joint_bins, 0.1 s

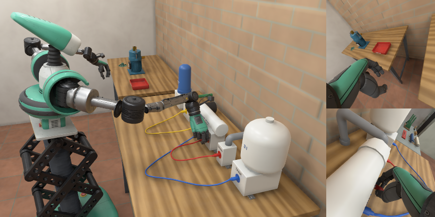R joints 85 50 -84 63 55 -91 123, 600 -468 56, 19 9 -98, -26 -96 -13, 9, tips 15 34 125, 24 58 125, 4 58 126, -10 43 56, -22 42 51. L joints 53 109 -51 129 65 -55 75, 423 425 151, 8 -12 -99, -82 -57 0, 30, tips 15 -24 124, 24 -69 125, 6 -69 125, -10 -40 66, -21 -39 60. Torso joints 242. Base. Camera -134 -1327 793, 45 77 -45, 86 -51 -1

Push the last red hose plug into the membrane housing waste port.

128 126 128 124 128 129 126 0 128 128 128 128 128 128 128 128 128 128 128 128 128 128 128 128 128 128 128 128 128 128 81 128 128 128 128 128 128 128 128 128 128 128 128 128 128 128 128 128 128 128
